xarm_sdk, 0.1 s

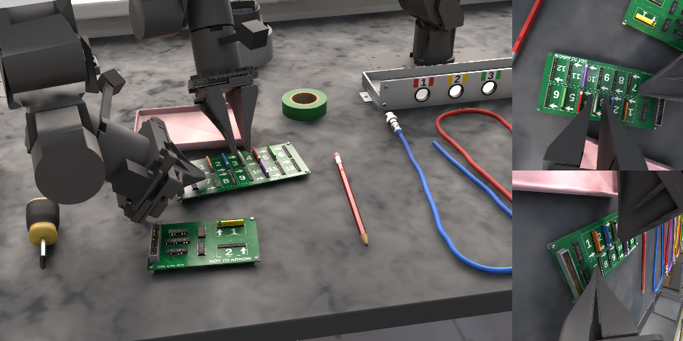R 376 -71 781, -19 75 -64, -11 63 77, 0. L 337 -18 791, 48 11 -87, 23 -97 0, 13. Camera 987 -26 1176, -84 3 -55, 7 100 -4
right.set_servo_cartesian([375.6, -70.6, 780.6, 129.9, -1.9, -167.6])
right.set_gripper_position(0)
left.set_servo_cartesian([336.8, -18.0, 791.1, 179.9, -29.6, 13.2])
left.set_gripper_position(152)

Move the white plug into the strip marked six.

right.set_servo_cartesian([373.9, -70.0, 775.8, 129.3, -2.3, -167.6])
left.set_servo_cartesian([337.0, -18.3, 791.2, 179.9, -29.6, 13.2])
